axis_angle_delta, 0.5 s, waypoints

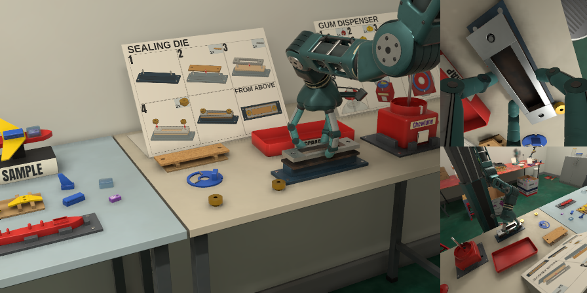R 475 -207 59, 0 0 -100, -8 100 0, 58, tips 0 -35 151, 38 22 153, -29 17 151. Base. Camera -109 801 517, 61 -70 -37, -76 -65 -4

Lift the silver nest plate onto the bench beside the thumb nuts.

position: 2.4 9.3 10.8; rotation: -0.24 -0.97 0.01 26.6; gripper: 4.4; thumb: 0.0 0.8 -0.2; index: -2.1 -1.2 -0.7; middle: 1.3 -0.7 -0.4
